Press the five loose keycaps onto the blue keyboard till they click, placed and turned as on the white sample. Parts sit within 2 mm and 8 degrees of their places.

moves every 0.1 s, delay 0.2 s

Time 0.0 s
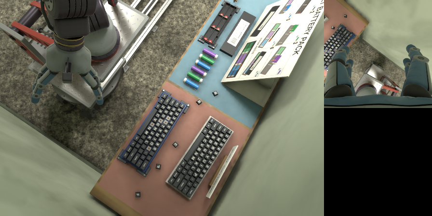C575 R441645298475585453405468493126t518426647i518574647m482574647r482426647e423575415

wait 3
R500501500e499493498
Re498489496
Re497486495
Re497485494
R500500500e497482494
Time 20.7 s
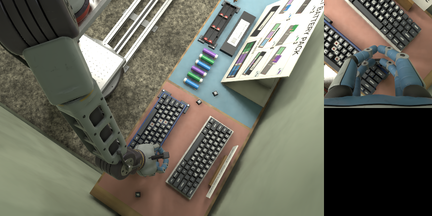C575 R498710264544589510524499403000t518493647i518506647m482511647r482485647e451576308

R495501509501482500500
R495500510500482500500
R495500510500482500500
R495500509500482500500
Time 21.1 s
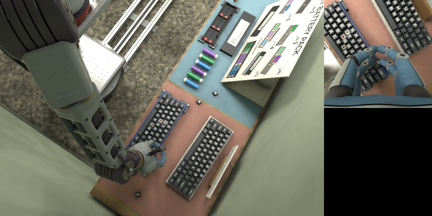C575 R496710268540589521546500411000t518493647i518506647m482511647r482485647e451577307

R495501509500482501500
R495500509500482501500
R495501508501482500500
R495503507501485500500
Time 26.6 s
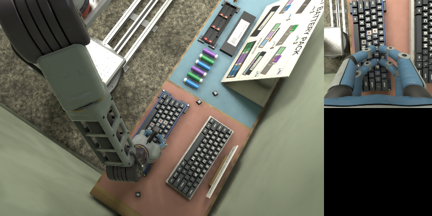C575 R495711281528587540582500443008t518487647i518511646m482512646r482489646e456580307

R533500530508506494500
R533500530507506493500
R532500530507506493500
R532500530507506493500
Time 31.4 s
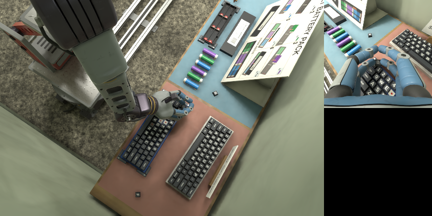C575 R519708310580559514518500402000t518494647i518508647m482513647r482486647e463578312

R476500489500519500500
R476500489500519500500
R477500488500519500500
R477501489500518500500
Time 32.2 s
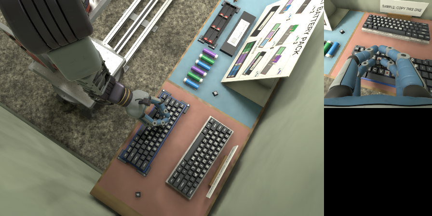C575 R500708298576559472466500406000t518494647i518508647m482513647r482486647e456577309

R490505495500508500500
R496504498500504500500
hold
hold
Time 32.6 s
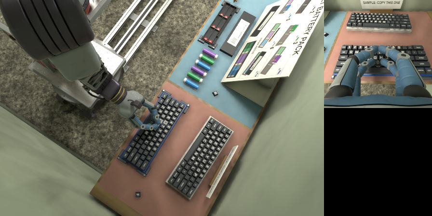C575 R493710294569559458448500415000t518495647i518508647m482513647r482486647e457580308

R500501500
hold
hold
hold
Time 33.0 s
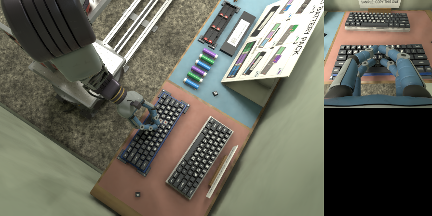C575 R493711294568559457447499415000t518494647i518508647m482513647r482486647e457580308

hold
R502502500500501500500
R503505500500502500500
R502505500
R501504500
hold
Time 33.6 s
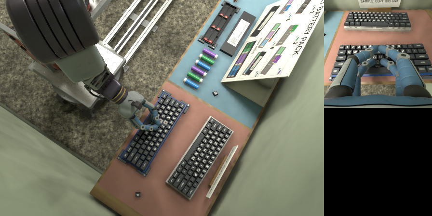C575 R493712294568559456446499416000t518494647i518508647m482513647r482486647e458582308

R500501500
Rt500499499i500500499m500498499r500502499
Rt500493500i500505500m500501500r500499500
Rt500490500i500508500m500503500r500498500
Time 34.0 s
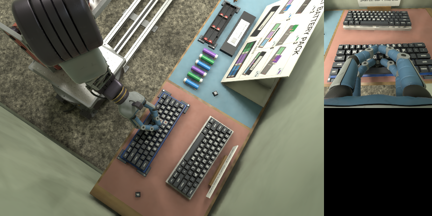C575 R493713294567559456446499416000t518494647i518508647m482513647r482486647e459583307

Rm500503500
Rr500498500
Rt500498500
hold
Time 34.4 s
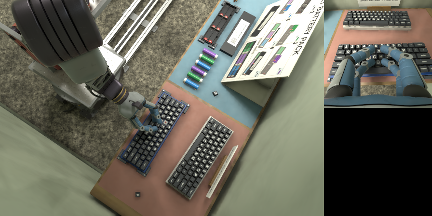C575 R493713294567559456446499416013t518485647i518514646m482515647r482485646e459583307

Rr500498501
R499498501
R498496502
R499496501r500501500
R500498500
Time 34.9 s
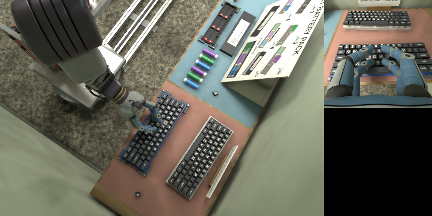C575 R493712295567559456446499416016t518484647i518516647m482517647r482483647e459582307

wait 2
R500499500t500504500i500497500m500496500r500504500
Rt500505500i500495500m500495500r500506500
R499499501t500505500m500495500r500506500
Rt500505500i500495500m500495500r500506500
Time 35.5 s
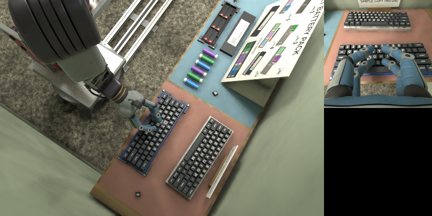C575 R493711295567559456446499416015t518484647i518515647m482516647r482484647e459581308

R500500500t500505500i500495500m500495500r500506500
Rt500505500i500495500m500494500r500506500
R500501500t500505500i500495500m500494500
Rt500503499i500496498m500495498r500505498
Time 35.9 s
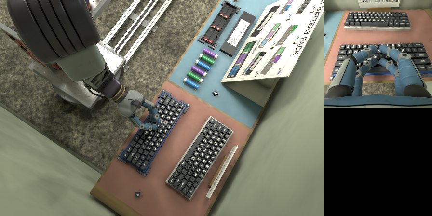C575 R493711295567559456446499416002t518491647i518510647m482510647r482492647e458581308

R500503500t500507497i500490496m500489495r500512495
R500505500t500505498i500493497m500493497r500508497
R500505500r500507497
R500505500
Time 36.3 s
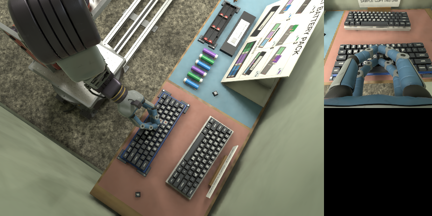C575 R493712295567559456446499416000t518494647i518507647m482506647r482494647e459582308

Rt500504498
Rt500503498i500494498m500494497r500506497
hold
hold
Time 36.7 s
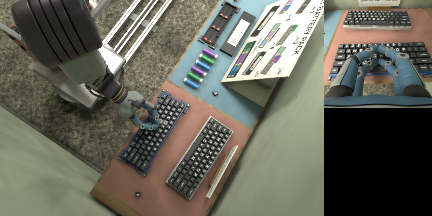C575 R493713295568559456446499416000t518495647i518507647m482507647r482495647e459583307

R500497500i500495498m500495498r500505498
R500491500
R503486502500498500500t500499499i500500499m500500499r500500499
R508486504500496500500t500491500i500508500m500508500r500491500
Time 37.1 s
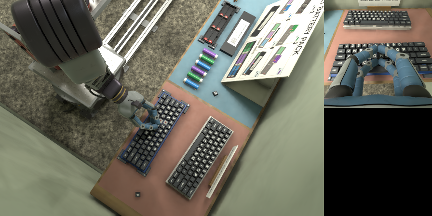C575 R493713295567559456446499416000t518494647i518506647m482507647r482495647e459583307

R516491508500492500500t500487500i500513500m500513500r500486500
R526497512500488500500
R532500515501485501500
R535500516501483501500
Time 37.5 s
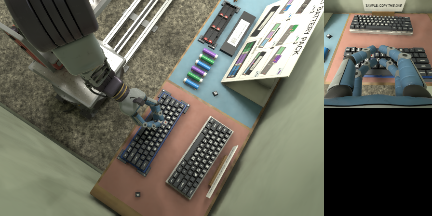C575 R497707297570559460451499413010t518486646i518512647m482513646r482488647e459577311

R536499517500483501500
R537500517500482501500
R536500517501482501500t500501500m500499500r500501500
R536500517501483501500i500499500
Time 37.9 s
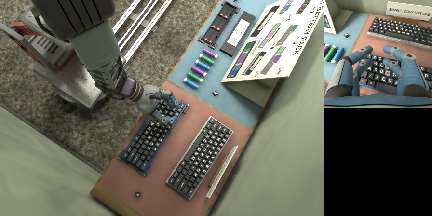C575 R511707305577560478473499404023t518481646i518519647m482520647r482480647e466575316

R536499517500483501500
R537500517500482500500
R537500517500482500500
R536500517500482501500
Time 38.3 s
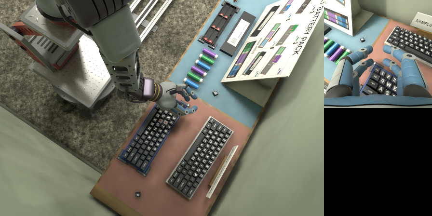C575 R527707313579562499499499400021t518481646i518519647m482519647r482481647e473575321

R536499517500483501500
R536501517500483501500
R532503516500485501500
R526504513500487500500
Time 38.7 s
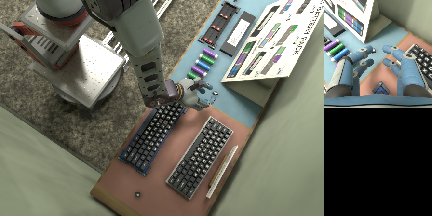C575 R543708321575563520526499403021t518482646i518519647m482519647r482481647e480577326

R517503508500492500500
R509503504500496500500
hold
hold
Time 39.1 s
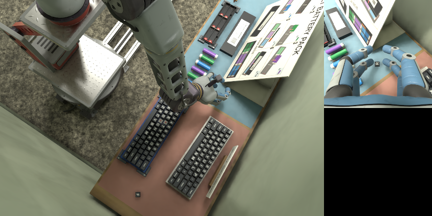C575 R554709327570564534544500410021t518482646i518519647m482519647r482481647e486581329

hold
hold
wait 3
R500508501
R499515503
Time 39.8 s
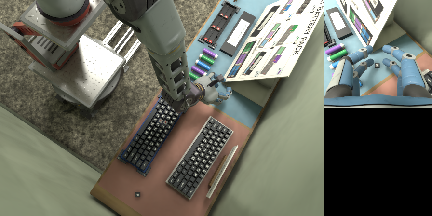C575 R555710328569563535545500411021t518482646i518519647m482519647r482481647e487581329

R499518502
R499517501
R500515500
R500511500
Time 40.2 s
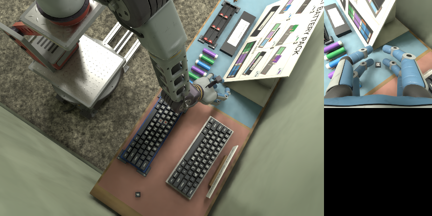C575 R555715328569563535545500411021t518482646i518519647m482519647r482481647e489586328

R500508500
R500506500t500501500i500498500m500498500r500502500
Rt500504500i500495500m500495500r500505500
Rt500504500i500495500
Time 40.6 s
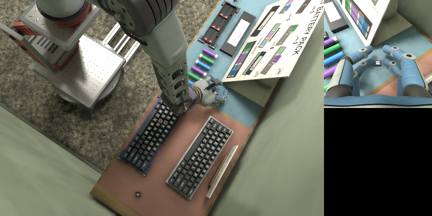C575 R555720328569563535545500411021t518482646i518519647m482519647r482481647e490590327

Rt500504500i500495500m500495500r500506500
Rt500504500i500495500m500495500r500506500
Rt500504500i500495500m500495500r500506499
Rt500504500i500495500m500499500r500502499
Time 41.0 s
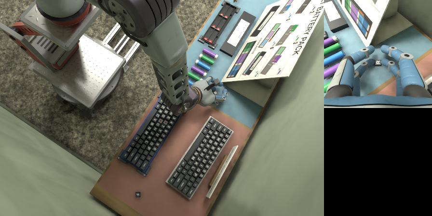C575 R555720328569563535545500411012t518486646i518514647m482514647r482484647e490590327

Rt500504500i500494500
Rt500504500i500495500
R500499500t500504500
R500492500t500501500i500497499m500497499r500503499
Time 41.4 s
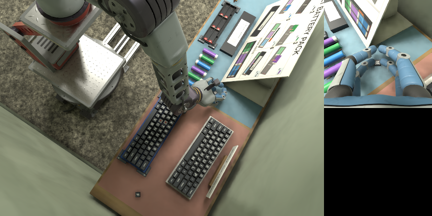C575 R555720328569563535545500411001t518491646i518508647m482513647r482484647e490590327

R500483500i500497498m500496499r500504499
R499475499500501500500t500500499
R498474499500504500500t500501499
R494482497500508500500
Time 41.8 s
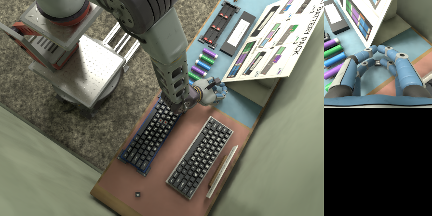C575 R555717328569563534545500411000t518492647i518506647m482512647r482485647e489587328

R492492496500512500500
R490497494501516500500
R488499494500518500500
R487500493500518500500
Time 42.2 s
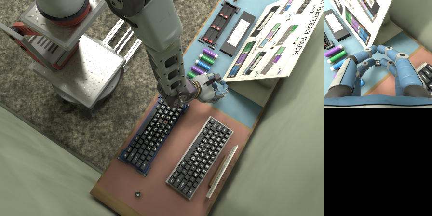C575 R553709327573563526534500406000t518492646i518506646m482512647r482485647e486579330

R488501493500518500500
R488501493500518500500
R488500494500518500500
R488500493500519500500
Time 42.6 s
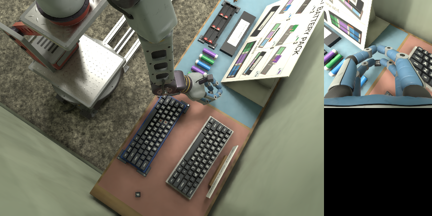C575 R548709323577563506508500400000t518492646i518506646m482512647r482485647e485576332

R488500493499519500500
R488500493499518500500
R488500493500518500500
R488500494500519500500
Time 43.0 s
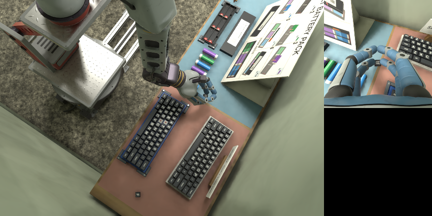C575 R542708319576563484480500402000t518492646i518506646m482512647r482485647e487575336

R488500494500519500500
R489500493499518500500
R488501493499518500500
R489501494500519500500
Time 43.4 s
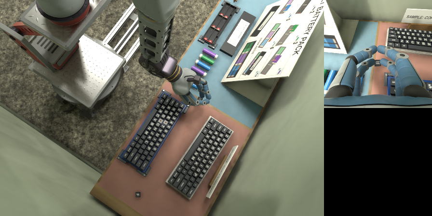C575 R537708316569563464454500411000t518492646i518506646m482512647r482485647e490574341

R489500494500519500500
R489500493500518500500
R489500493500518500500
R489500494500519500500
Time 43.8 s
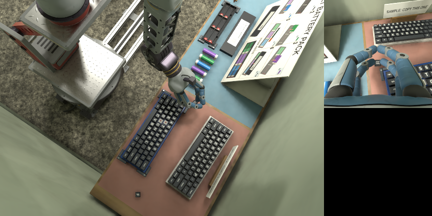C575 R531708312557563447432500427000t518492646i518506646m482512647r482485647e494574347

R489500494499519500500
R489500493500519500500
R488500493500518501500
R489499493500518501500
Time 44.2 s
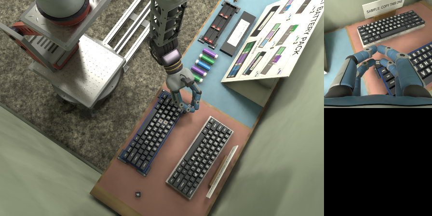C575 R526708308540563433414500449000t518492646i518506646m482512647r482485647e497575353

R489500493500519500500
R489500493500519500500
R489500494500518500500
R488500493500518500500
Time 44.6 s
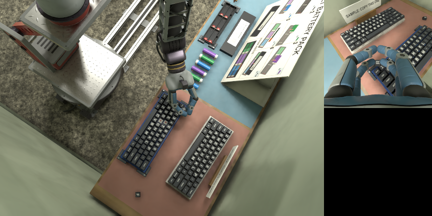C575 R520708305520563425403500474000t518492646i518506646m482512647r482485647e499575356

R488500493500518500500
R489500493500518500500
R489500493500519500500
R489500492500519500500
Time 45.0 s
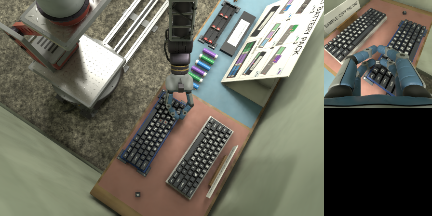C575 R514708301499563422400500501000t518492646i518506646m482512647r482485647e500576357

R489500492500518501500
R489501493500518501500
R489502493500518500500
R491503494500516500500
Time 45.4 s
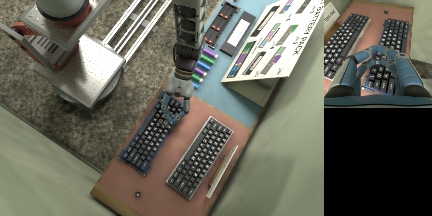C575 R508708298475563426405500532000t518492646i518506646m482512647r482485647e501578355

R492504495500512500500
R495505497500507500500
R497504498500504500500
R500502499
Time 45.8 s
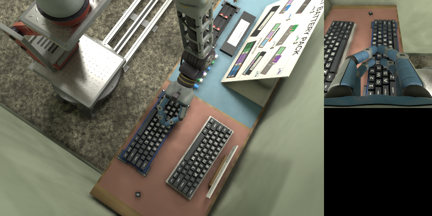C575 R504710296461563433413500550000t518492646i518506646m482512647r482485647e501581352

hold
hold
hold
hold
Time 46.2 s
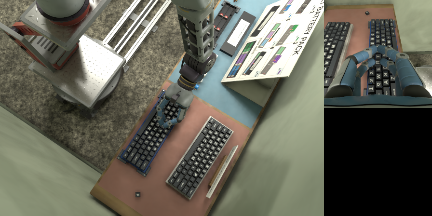C575 R503711295459563434415500553000t518492646i518506646m482512647r482485647e502582351

R500501500
hold
R500500500
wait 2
R499502499500502500500
R497504498500504500500
R498505498
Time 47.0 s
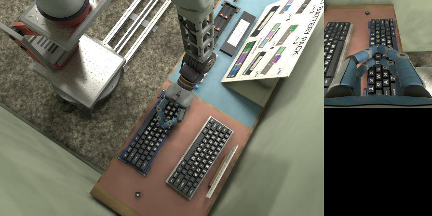C575 R503711295459563434415500553000t518492646i518506646m482512647r482485647e502582351

R499504499
hold
R500501500r500503499
Rt500499500i500501500m500498499r500502499
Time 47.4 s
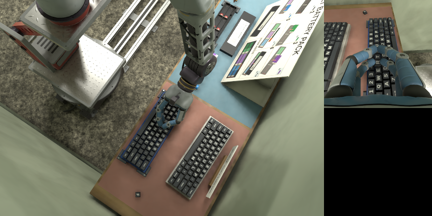C575 R502713295456563436417500556000t518492646i518506646m482512647r482485647e502584350

Rt500495500i500506500m500502499r500500499
Rt500492500i500510500m500504500r500499500
Ri500509500m500504500r500499500
hold
Rm500501500
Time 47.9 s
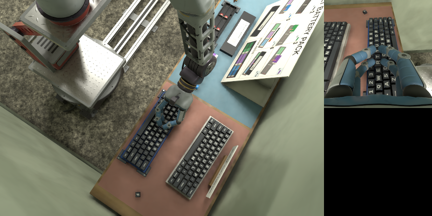C575 R502713295456563436417500556007t518487646i518510646m482514647r482485646e502584350

R501497501
R502495502
hold
R501499500
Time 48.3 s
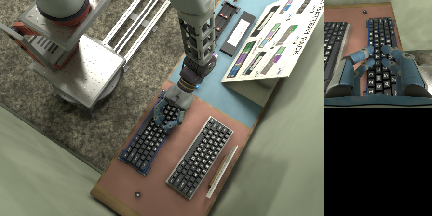C575 R502712295456563436417500556016t518484646i518516646m482516647r482484647e502584350

hold
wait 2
R500501500t500503500i500497500m500496500r500504500
Rt500505500i500495500m500494500r500505500
R500501500r500505500
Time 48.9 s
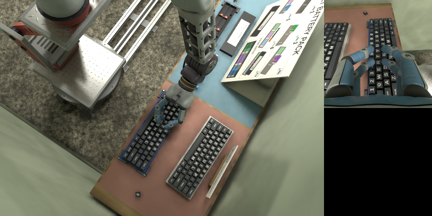C575 R503711295456563436417500556016t518484646i518516646m482516647r482484647e502583350

R500501500t500505500i500495500m500494500r500505500
Rt500505500i500495500m500494500r500505500
R500501500t500505500i500495500m500494500r500505500
Rt500505500i500495500r500505500
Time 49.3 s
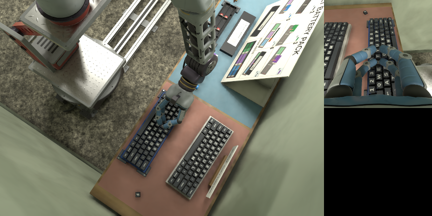C575 R503712295456563436417500556004t518490646i518510647m482510647r482490647e502583350

R500501500t500502499i500496498m500495498r500504498
R500503500t500506497i500490496m500489495r500510495
R500505500i500492496m500490495r500509496
R500505500t500504499i500494498m500493497r500507498
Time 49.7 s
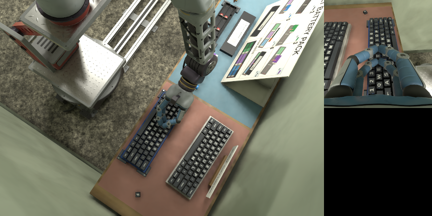C575 R503712295456563436417500556000t518494647i518507647m482506647r482493647e502584350

R500507500i500495498
Rr500506498
R500506500500500500500i500495498r500505498
Rt500503498m500493498
